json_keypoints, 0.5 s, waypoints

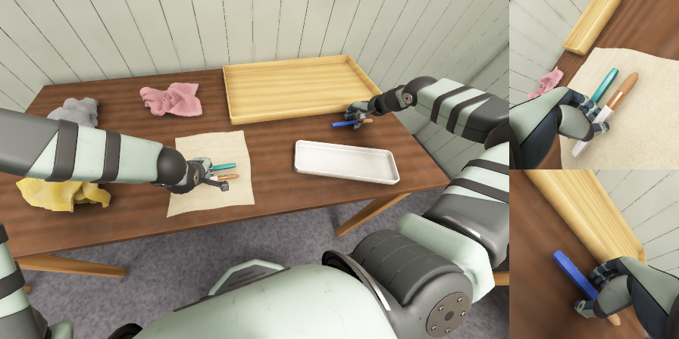R 527 -543 13, 0 0 -100, 99 -13 0, 43, tips 13 12 104, 18 67 105, 3 67 105, -11 67 102. L 444 23 14, 0 -1 -100, -96 26 0, 12, tips 13 -26 105, 18 -51 105, 4 -50 105, -11 -49 102. Base. Head -18 57. Camera 121 -24 522, 52 -16 -84, -30 -95 0
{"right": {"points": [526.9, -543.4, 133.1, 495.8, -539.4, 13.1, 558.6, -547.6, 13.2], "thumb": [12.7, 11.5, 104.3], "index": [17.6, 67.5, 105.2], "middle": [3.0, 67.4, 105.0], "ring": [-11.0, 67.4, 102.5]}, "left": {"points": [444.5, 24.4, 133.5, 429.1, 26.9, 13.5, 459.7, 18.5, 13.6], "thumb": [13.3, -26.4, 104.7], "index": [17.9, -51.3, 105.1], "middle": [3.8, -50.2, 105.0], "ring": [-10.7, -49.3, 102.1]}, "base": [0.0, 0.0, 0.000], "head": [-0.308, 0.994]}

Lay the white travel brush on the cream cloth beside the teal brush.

{"right": {"points": [526.6, -543.4, 133.3, 501.8, -540.2, 13.2, 552.0, -546.7, 13.4], "thumb": [12.8, 17.6, 104.4], "index": [17.6, 60.0, 105.2], "middle": [3.0, 59.8, 105.0], "ring": [-11.0, 59.0, 102.5]}, "left": {"points": [442.8, 25.0, 134.2, 422.9, 28.7, 14.2, 462.6, 17.9, 14.3], "thumb": [12.4, -21.4, 104.7], "index": [17.7, -57.7, 105.2], "middle": [3.8, -57.7, 105.0], "ring": [-10.7, -54.3, 102.1]}}
